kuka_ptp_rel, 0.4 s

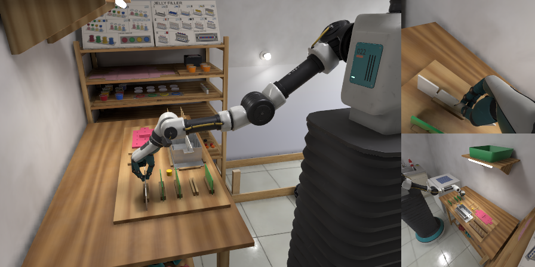R joints 45 7 40 7 -48 -3, 663 -301 81, 0 0 -100, 100 -5 0, 0, tips 15 39 124, 24 52 126, 6 52 125, -10 40 63, -21 39 58. Torso joints 455. Base. Camera 674 605 630, -22 -89 -39, -97 25 -2

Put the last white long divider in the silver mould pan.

PTP_REL {A1 -1.34, A2 0.83, A3 14.97, A4 -0.02, A5 -13.59, A6 1.36}
SET_index({index_x 0.3, index_y -1.2, index_z -0.6})
SET_ring({ring_x 0.1, ring_y -0.1, ring_z -4.1})
SET_little({little_x 0.0, little_y 1.0, little_z -1.8})
